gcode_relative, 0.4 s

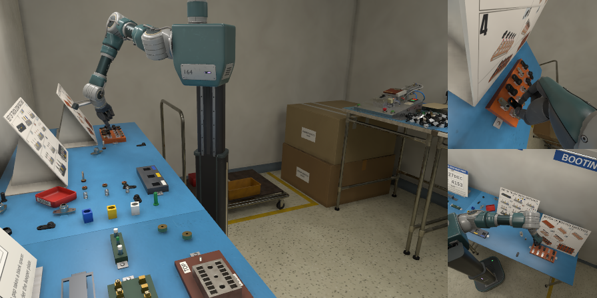R -132 -560 980, -23 29 -93, -77 -64 -1, 0, tips 15 36 124, 16 58 125, 7 45 63, -10 42 56, -22 42 51. Base. Camera 1281 463 1389, -91 -27 -30, -29 96 1

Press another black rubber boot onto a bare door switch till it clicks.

G91 G1 X-0.4 Y0.0 Z-1.0
M100 (thumb) 1.0 1.4 0.5
